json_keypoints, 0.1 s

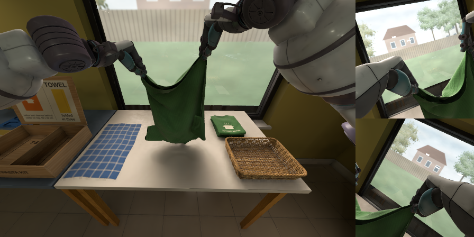R 748 -102 526, 53 16 -83, 82 16 55, 0, tips 21 48 154, 30 63 155, 7 62 154. L 739 144 458, 51 -38 -77, -83 3 -56, 0, tips 19 -51 154, 25 -65 155, 6 -63 155. Base. Head 0 35. Camera 233 0 580, 82 0 -57, 0 -100 0
{"right": {"points": [684.8, -121.9, 625.4, 740.2, -104.0, 520.0, 756.5, -100.8, 531.0], "thumb": [20.7, 48.0, 154.0], "index": [30.0, 63.4, 155.2], "middle": [6.7, 61.6, 154.5]}, "left": {"points": [677.9, 189.4, 551.2, 730.9, 144.7, 452.7, 747.4, 144.0, 464.0], "thumb": [18.8, -50.6, 154.0], "index": [25.4, -65.4, 155.3], "middle": [6.5, -63.1, 154.7]}, "base": [0.0, 0.0, 0.000], "head": [0.000, 0.609]}

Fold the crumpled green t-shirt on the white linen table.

{"right": {"points": [669.9, -137.0, 621.8, 722.8, -117.6, 515.3, 739.0, -113.2, 526.1], "thumb": [24.4, 77.8, 142.4], "index": [28.5, 43.2, 146.4], "middle": [7.0, 53.1, 150.3]}, "left": {"points": [669.6, 182.9, 568.7, 719.4, 143.9, 466.2, 735.9, 141.1, 477.2], "thumb": [24.0, -79.9, 142.0], "index": [29.0, -44.1, 146.7], "middle": [6.9, -54.2, 150.1]}, "base": [0.0, -0.2, 0.000]}
